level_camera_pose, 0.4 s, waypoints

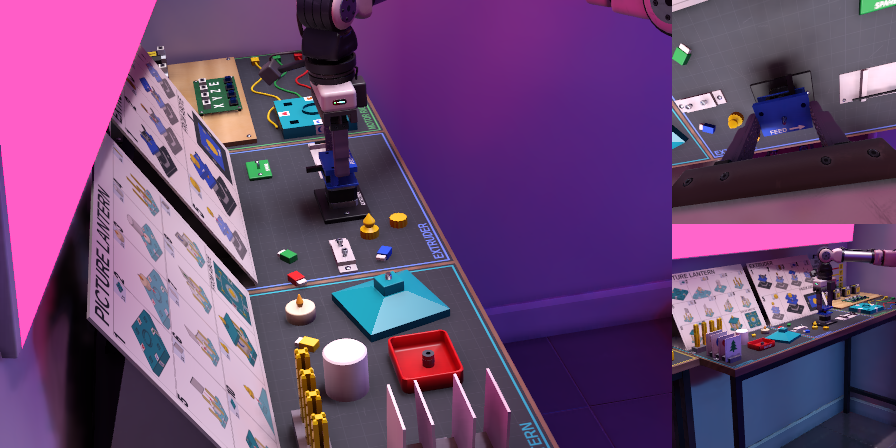R -43 683 1442, 0 100 0, -17 0 98, 63. Camera 763, -3 48 88, 100 7 0
R489671610500600500483500598063

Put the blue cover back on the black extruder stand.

R489672610500600500483500598078
